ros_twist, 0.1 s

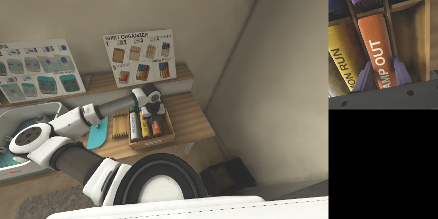R 585 27 106, 0 0 -100, 17 -99 0, 39. Base. Camera 245 -5 642, 62 -4 -78, -7 -100 0

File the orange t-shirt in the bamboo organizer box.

twist: {linear: {x: 0.000, y: 0.000, z: 0.000}, angular: {x: 0.00, y: 0.00, z: 0.00}}
gripper: {position: 0.050}
cmd_vel: {linear: {x: 0.000, y: 0.000}, angular: {z: 0.00}}
